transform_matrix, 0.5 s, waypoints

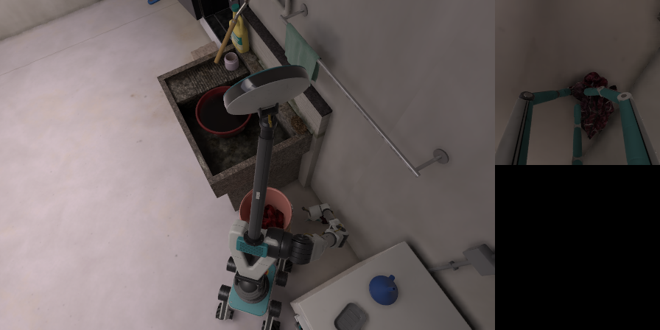R 585 -287 35, 15 -4 -99, 67 -73 13, 32, tips 0 -23 199, 19 11 199, -20 11 199. Base. Camera -54 -151 2230, 39 19 -90, 27 -96 -9
matrix: 0.726 0.672 0.148 0.585 0.684 -0.728 -0.045 -0.287 0.077 0.134 -0.988 0.035; gripper: 0.032; thumb: 0.000 -0.023 0.199; index: 0.019 0.011 0.199; middle: -0.020 0.011 0.199
base: 0.000 0.000 0.000

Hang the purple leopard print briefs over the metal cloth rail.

matrix: 0.726 0.672 0.148 0.587 0.684 -0.729 -0.044 -0.286 0.078 0.134 -0.988 0.020; gripper: 0.033; thumb: 0.000 -0.023 0.200; index: 0.020 0.011 0.199; middle: -0.020 0.011 0.200
